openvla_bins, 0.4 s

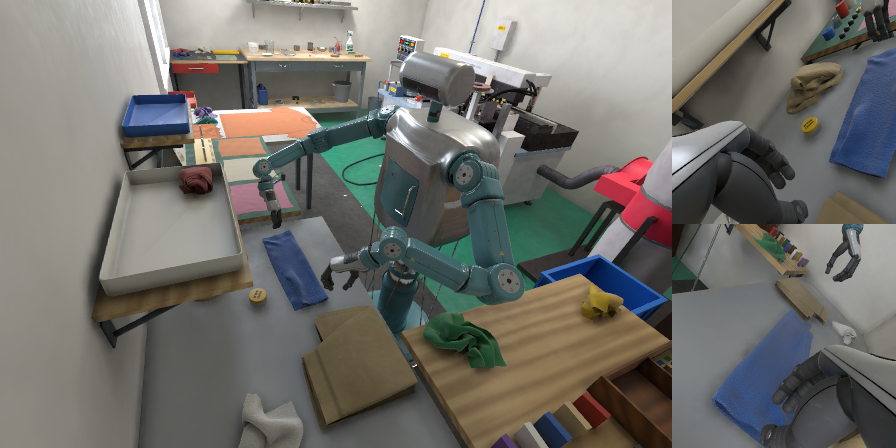R -247 -5 1300, -6 82 57, 41 54 -74, 24, tips 15 27 124, 21 66 125, 4 66 125. L 8 174 908, -16 79 60, 98 17 4, 24, tips 15 -27 124, 21 -66 125, 4 -67 125. Base. Camera 860, 7 -80 -59

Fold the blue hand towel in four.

132 144 132 120 128 123 111 128 121 128 128 135 128 128 135 128 128 128 127 128 128 128 65 128 128 128 128 128 128 128 128 128 128 128 128
